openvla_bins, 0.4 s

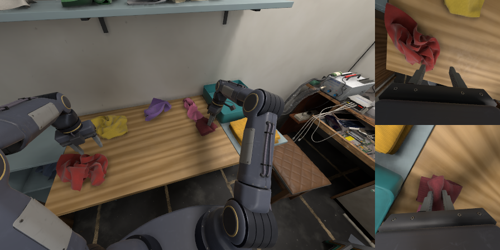R 139 -15 829, -22 81 54, -53 37 -77, 23. L -403 94 569, 0 68 73, 86 -37 34, 60. Base. Camera 1422, 0 -68 -73

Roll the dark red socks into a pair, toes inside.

131 117 121 128 128 128 54 128 128 128 128 128 128 140 128 128 128
